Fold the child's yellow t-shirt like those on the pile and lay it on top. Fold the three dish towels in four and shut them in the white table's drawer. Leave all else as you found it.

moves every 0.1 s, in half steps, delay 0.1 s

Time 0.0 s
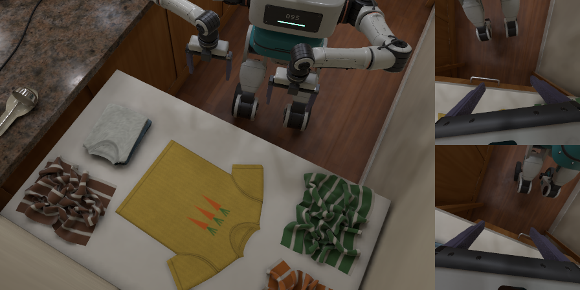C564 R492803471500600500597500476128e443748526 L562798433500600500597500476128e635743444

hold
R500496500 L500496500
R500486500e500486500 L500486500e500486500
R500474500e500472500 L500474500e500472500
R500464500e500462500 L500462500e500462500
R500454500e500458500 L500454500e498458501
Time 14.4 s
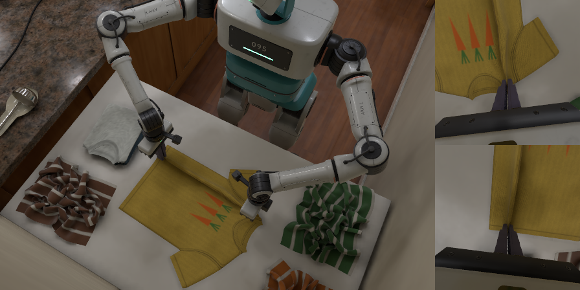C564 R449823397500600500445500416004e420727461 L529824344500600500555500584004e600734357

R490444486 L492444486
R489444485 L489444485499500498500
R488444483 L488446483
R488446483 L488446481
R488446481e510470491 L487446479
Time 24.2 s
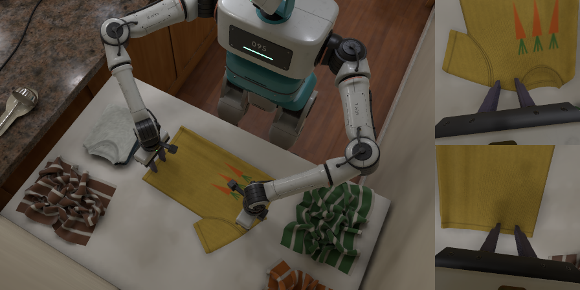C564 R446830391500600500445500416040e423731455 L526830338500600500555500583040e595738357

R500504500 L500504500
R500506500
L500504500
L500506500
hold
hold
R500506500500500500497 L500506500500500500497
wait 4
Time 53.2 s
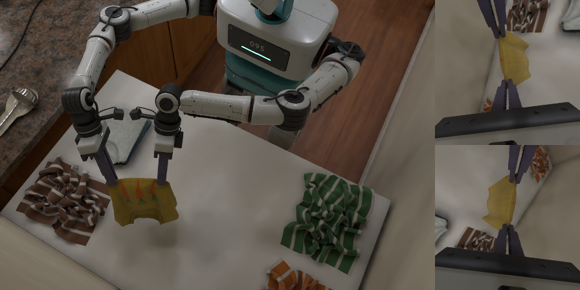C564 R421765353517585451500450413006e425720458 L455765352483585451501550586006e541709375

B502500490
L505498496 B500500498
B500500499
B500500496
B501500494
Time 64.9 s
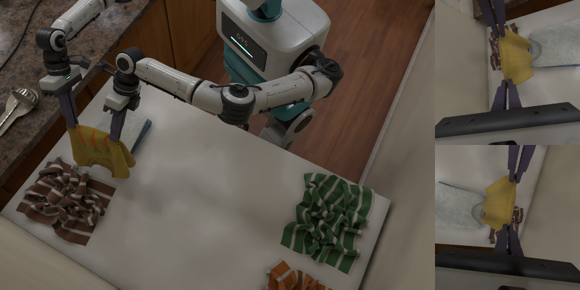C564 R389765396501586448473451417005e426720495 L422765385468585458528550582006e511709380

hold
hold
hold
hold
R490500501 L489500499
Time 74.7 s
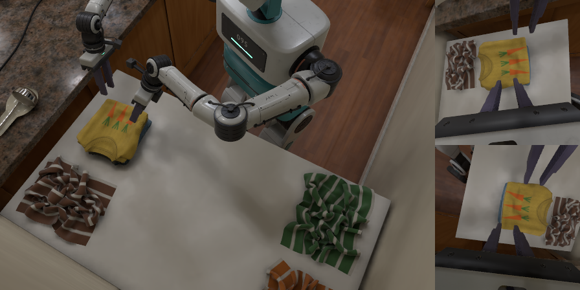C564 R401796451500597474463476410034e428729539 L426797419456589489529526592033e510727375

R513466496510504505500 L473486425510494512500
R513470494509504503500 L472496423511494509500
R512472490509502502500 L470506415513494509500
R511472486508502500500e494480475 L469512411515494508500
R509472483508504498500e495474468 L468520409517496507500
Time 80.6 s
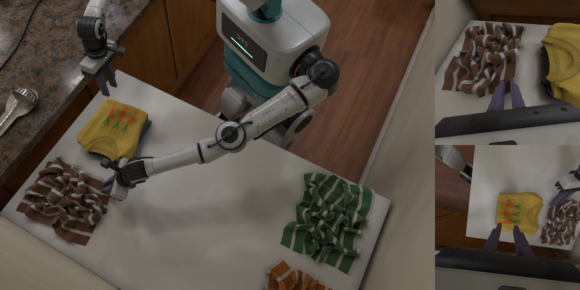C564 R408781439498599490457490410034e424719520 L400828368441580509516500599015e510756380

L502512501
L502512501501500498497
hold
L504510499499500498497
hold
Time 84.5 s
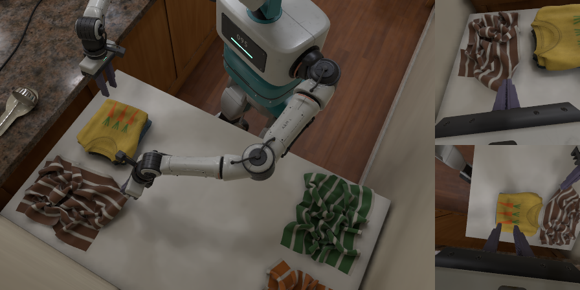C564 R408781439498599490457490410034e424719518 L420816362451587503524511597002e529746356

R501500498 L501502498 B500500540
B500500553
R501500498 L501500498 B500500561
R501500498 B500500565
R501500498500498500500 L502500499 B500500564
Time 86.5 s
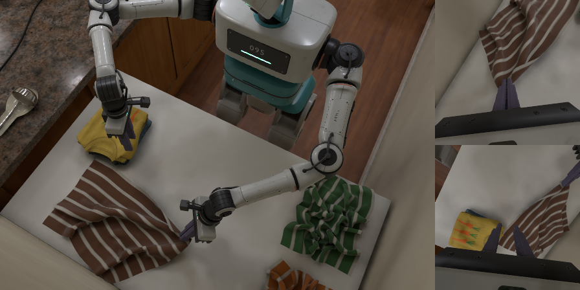C564 R430783388502600491488491401034e416720467 L473816321454588487491510599002e575746357

R500528479504518501500 L550498472502516493500
R498530480504518501500 L549500475500516494500
R500528479504518501500 L548500473500514494500
R501530481502518501500 L547500475502514493500
R501532481502516501500 L547500477502514493500
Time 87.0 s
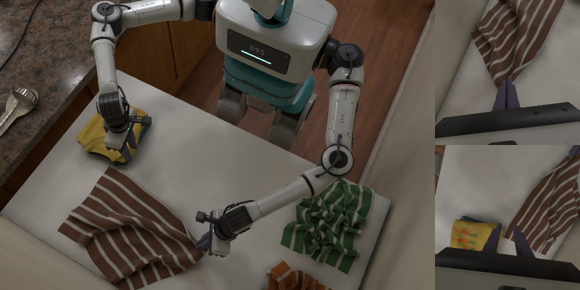C564 R430791383500600496471496404034e419722459 L487816313458591494506510599002e580746355

R500532479502514499500 L546500480502514493500
R499532477502512499500 L548502486502512491500
R497532478502510499500 L552502493502512491500
R500534479502510499500 L556502498502512491500
R500536479502512501500 L557502504502512491500
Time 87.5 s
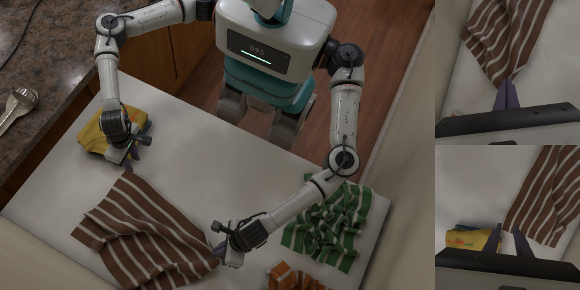C564 R430800377500600498460499408034e422727452 L501816309464593500519507598002e585745354

R497538478502512501500 L557504510502512491500
R499536477500510500500 L556504512502510493500
R501528483500508500500 L545504511503508495500
R499518490 L530502510503506495500
R498510494500502500500 L512502505
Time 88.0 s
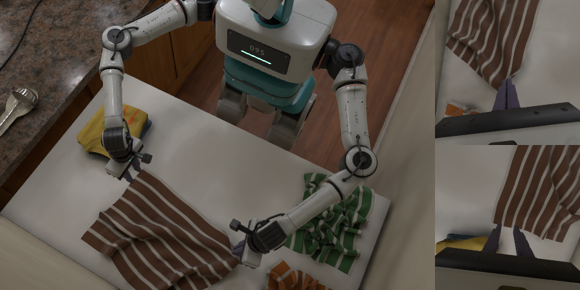C564 R430809371500600500451500413034e426731445 L515817312470595504529505596002e595744354

L502500501
hold
hold
hold
R506510513498502501500
R514522525
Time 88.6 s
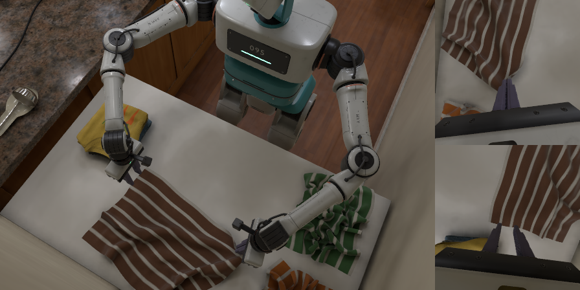C564 R430810371500600500450500413034e425732446 L516817312471596505529504596002e595744354

R517532535500504500500 L500500500
R518538538499506498500
R517540535499508498500
R513538528500506500500
R509536516500504500500e496506507
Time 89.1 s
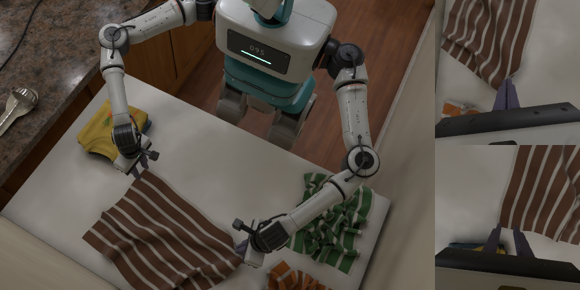C564 R434819380500600499446499416034e421735453 L516817312471596505529504596002e595744354

R505534509
R504530505
R501528504
R500520500
R500512500
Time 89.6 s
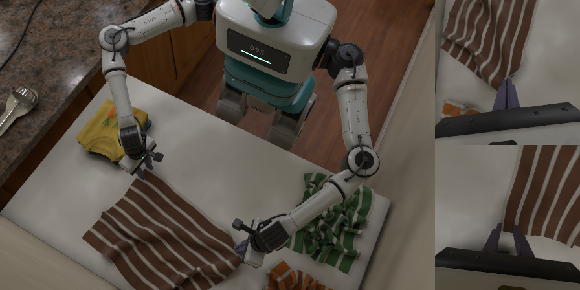C564 R435828382500600499445499417034e421738453 L516817312471596505529504596002e595744354

R500506500
hold
hold
hold
R502500499
R502504499
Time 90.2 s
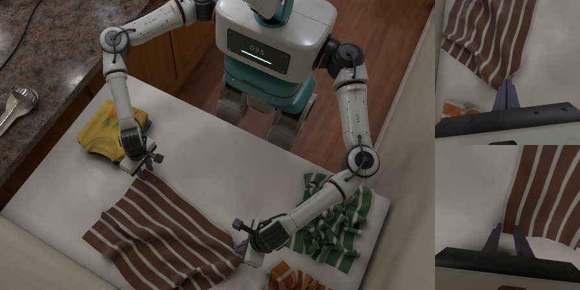C564 R435829382500600499445499417034e421738453 L516817312471596505529504596002e595744354

R500506500
R498506501
R500506500
R500506500
R500506500
hold
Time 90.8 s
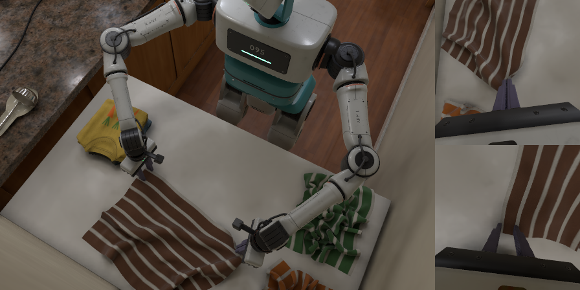C564 R435830382500600499445499416034e422739453 L516817312471596505529504596002e595744354

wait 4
R500506500500500500497
hold
hold
hold
R500504500500500500497
hold
R501506502500500500497
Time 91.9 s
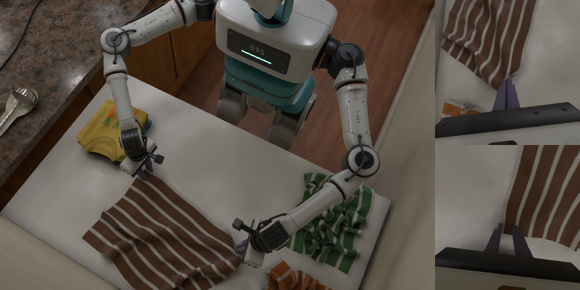C564 R435830382500600499445499416028e422739453 L516817312471596505529504596002e595744354

hold
R501506502500500500497
hold
R498506501500500500497
hold
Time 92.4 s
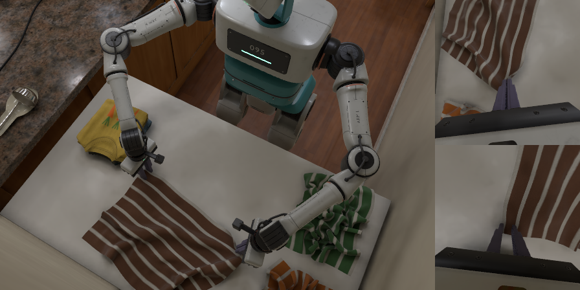C564 R436830382500600499445499416021e422739453 L516817312471596505529504596002e595744354

R498506501500502500497
hold
R500506500500500500497
hold
R499508502500500500497
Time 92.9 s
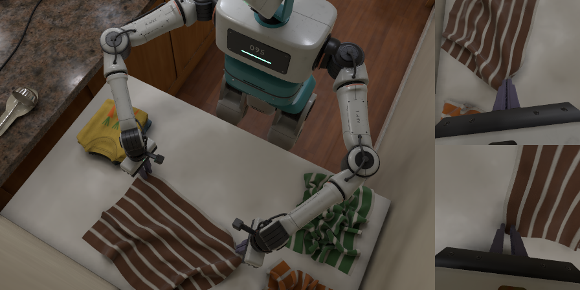C564 R436830382500600499445499417016e422739453 L516817312471596505529504596002e595744354

hold
R499508502502500499497
hold
R501508502500500500497
hold
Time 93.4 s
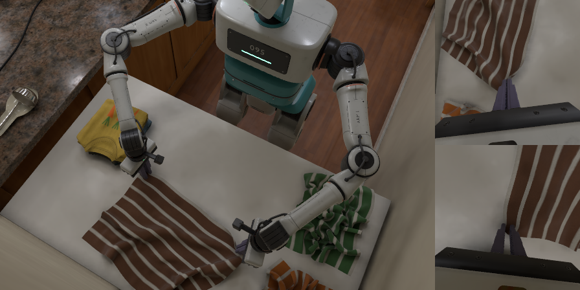C564 R436830382500600499445499417011e422739453 L516817312471596505529504596002e595744354

hold
hold
R499508502502500499497
hold
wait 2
R499508502500500500495
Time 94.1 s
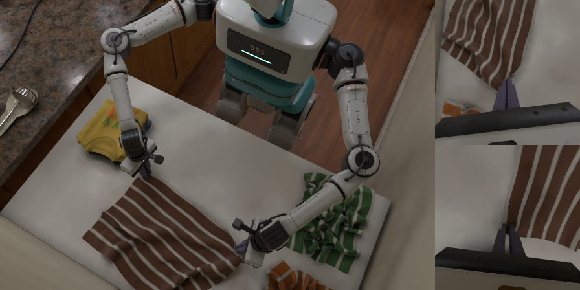C564 R436830382500600500445500417010e422739452 L516817312471596505529504596002e595744354

hold
hold
R499510502
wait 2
R498492501498500501500 L504488505499502498500
R496472501496498501500 L509476510498504499500
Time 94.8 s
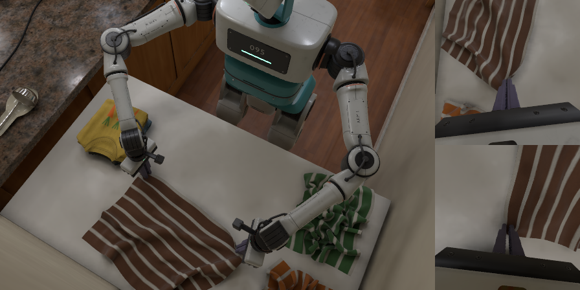C564 R435830382500600499445499417003e421738453 L516816312472596505530504595002e595743354

R496448501495496504500 L513462517497506497500
R496432501495494504500 L517452522496506495500
R496426501495494504500 L517448522496506495500
R495428504495496504500 L517448522496506495500
R497428503493496504500 L515446523497506497500
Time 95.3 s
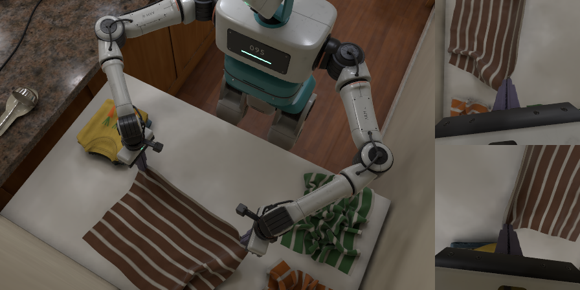C564 R434812383496600493449492414003e418730459 L521803318475597502535507593002e603737354

R497428503495496504500 L513444523495504497500
R498428501495498504500 L513442521496502499500
R497430503495500504500 L513442521496502501500
R499428504495500504500 L513442521495500504500
R500428506495500504500e501462516 L513440521495500504500
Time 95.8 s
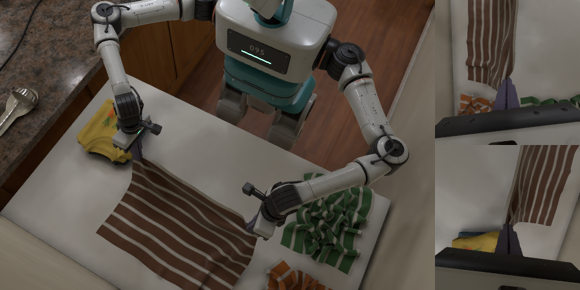C564 R434791383493599487451485414003e417722464 L524787324475597497537512592002e610730355

R500428508497500503500 L511438522495500504500e526470509
R500428508497500503500 L511438522495500504500
R500430508495500504500 L510438520496500501500
R503430510495500504500 L510436520496502501500
R503428510495500504500 L510434520495500504500
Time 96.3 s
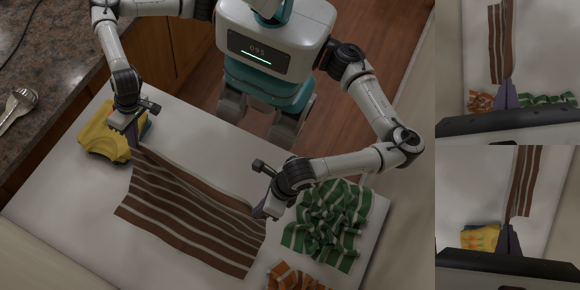C564 R434771386489598482452479415003e417713469 L527769330472596492537518591001e616723357

R503428510495500504500 L510434520495500504500
R503430511494500502500 L508432520494500502500
R503432511494500502500 L508434519494500502500
R503448510497500503500 L506450513
R504466505 L504468507498500501500
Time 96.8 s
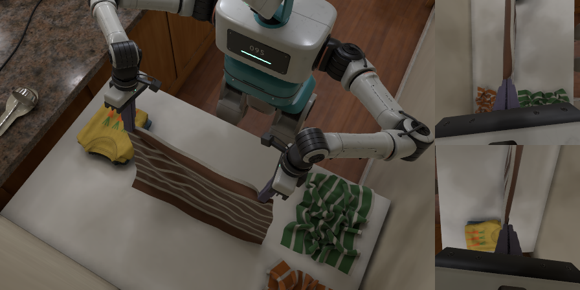C564 R435753389487596476453473416003e418707473 L530752335469594487536524590001e618717359

R501484502 L501484504
hold
hold
hold
hold
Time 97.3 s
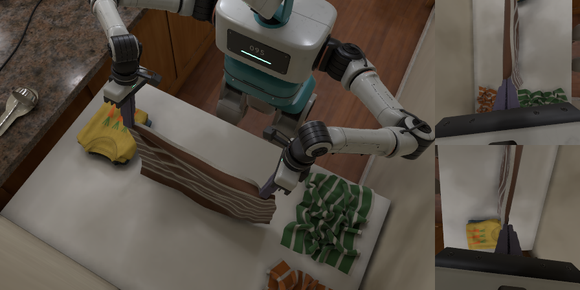C564 R435751389487596477453473416003e419706473 L530750336469594487536524590001e618717359

hold
hold
hold
hold
hold
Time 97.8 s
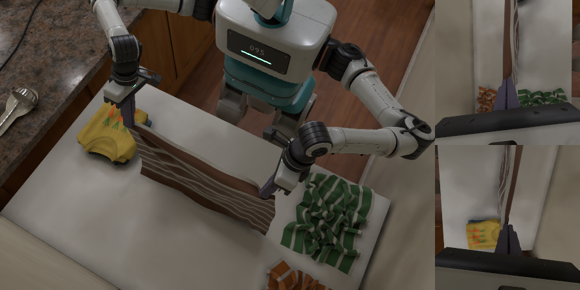C564 R435751389487596477453473416003e419706473 L530750336469594487536524590001e618717359

hold
hold
hold
hold
hold
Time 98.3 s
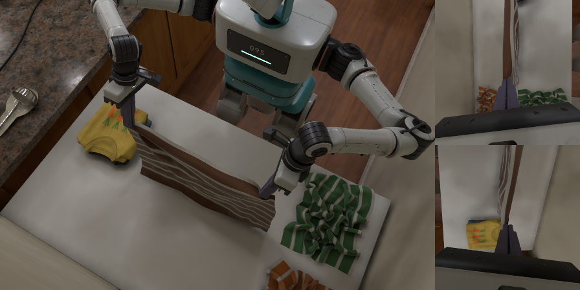C564 R435751389487596477453473416003e419706473 L530750336469594487536524590001e618717359

hold
R503504511 L505504509
R509508522504502499500 L510508520503500497500
R514510531505502496500 L516512531505500494500
R516514539507500496500e496500520 L519516536506500492500
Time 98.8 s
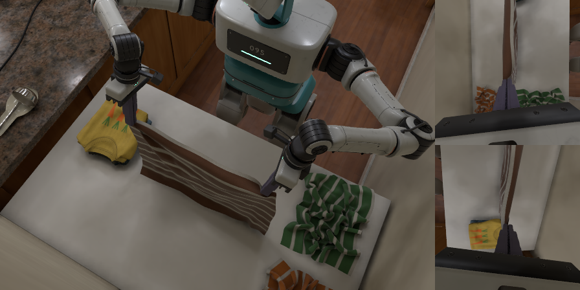C564 R437752393488597479452475416003e418707475 L532751340471595489536522591001e620717360

R517516543509500495500e496500520 L520518540508500491500
R517516543509500495500e495504518 L520520540508500491500
R517518541509500495500 L522520537506500492500
R517520541509500495500 L520520540508500491500
R517520541509500495500 L520520540508500493500e510496505
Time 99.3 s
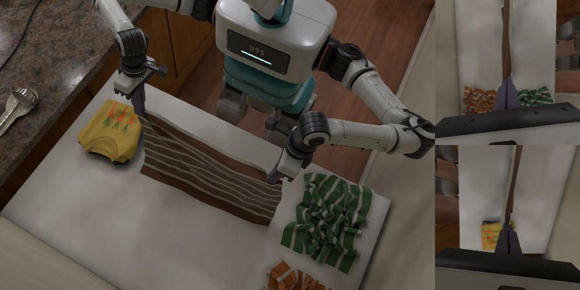C564 R442757405492599486451484414003e416709480 L538757351478597495537513592001e622718361

R515520542509500495500 L520522538508498491500
R514520540509500495500 L520520538506498492500
R516522539509500495500 L518522538506500492500
R516522539511500495500 L517522537508500493500
R514522540511500495500 L517524537510500493500
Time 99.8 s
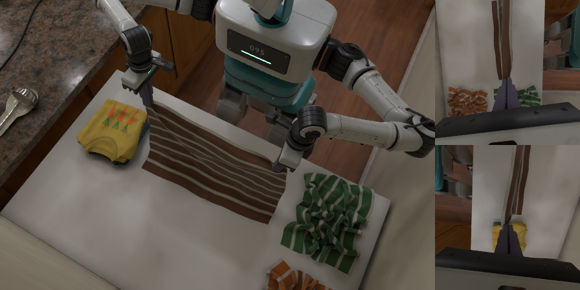C564 R447763416497600494450493413003e415712485 L543763361485599501537505593001e625719362

R514524540511500495500 L518524538511500495500
R514524540509500495500 L517524537509500495500
R515526537509500495500 L515526537509500495500
R515526537511500495500 L515526537508500493500
R513526538511500495500 L515526537508500493500
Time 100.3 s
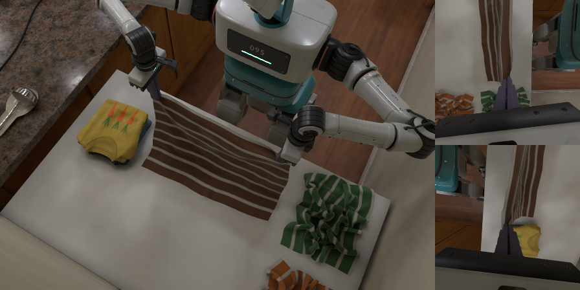C564 R451770427502600503450504413003e414715489 L547770372490599510537494593002e627722362

R513528538510500497500e498506515 L515528537511500495500
R515528537509500495500 L515528537511500495500
R515526535511500495500 L515526535509500495500
R515528535511500495500 L515526535509502495500
R515528537509500495500 L517528537508502493500
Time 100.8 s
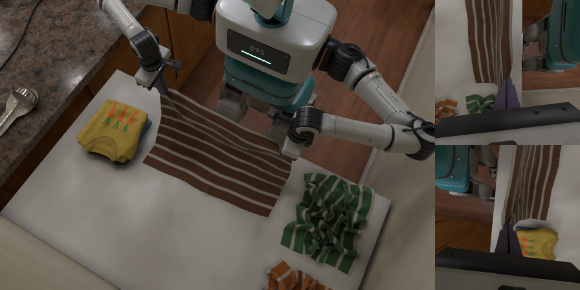C564 R456778437507599512451514414003e413719493 L552778382494598519537484592002e629725362

R515526537509500495500 L517528537508500493500e507504502
R515526537509500495500 L517526537509500495500
R517528535509500495500 L517526535511500495500
R517528535511500495500 L517528535511500495500
R515528537511500495500 L517528535509500495500
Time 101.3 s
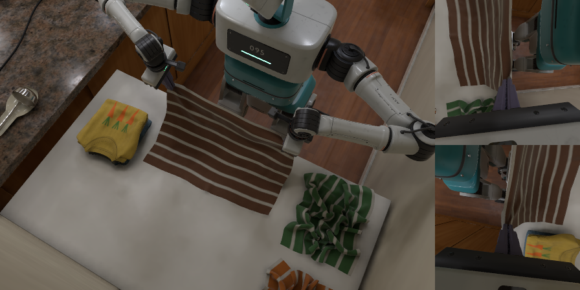C564 R460786447512597521452524416003e412723497 L556786392500596528536474590002e631728363

R515526535509500495500 L517526535509500495500
R517526535509500495500 L519526534508500493500
R516526533509500495500 L518526532508500493500
R512522526 L512520526507500496500
R507514517504500499500e500498506 L509514516
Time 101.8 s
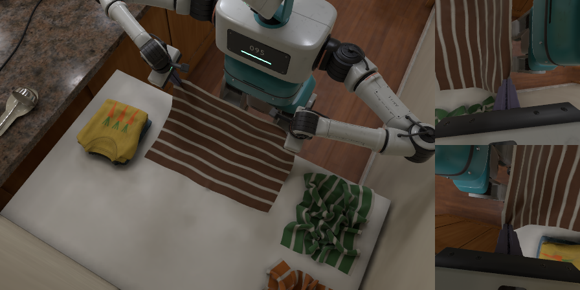C564 R465793456516595528453532418003e412726500 L561793401504593535534466587002e632731363

R503506510 L505508509502500499500
hold
hold
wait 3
R500500500
R500496500 L502496499
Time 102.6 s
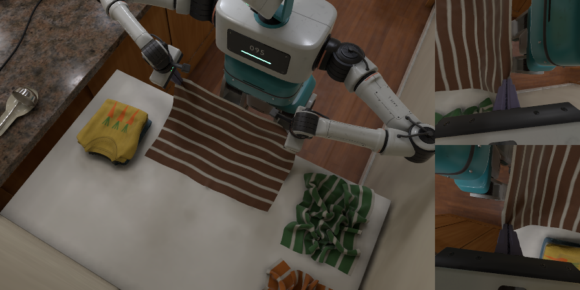C564 R465794457517594529453533418003e412726500 L561794402504593536534465587002e632732364

R500488500 L502490499
R501478502502498499500 L502484499499500498500
R501470502 L502478499
R500464500 L502474499
R500460500 L502472501499502498500
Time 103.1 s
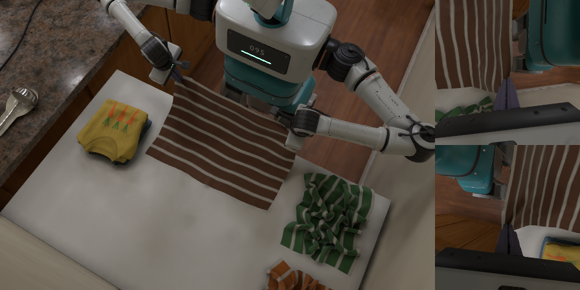C564 R465788457517594529453534418003e412724500 L561790402505593536534465587002e632730364

R501460502 L502472501
R501462502 L501472502
R501462502 L502472499
R501462502 L502472499499500498500
R500466500 L502476501e498482501
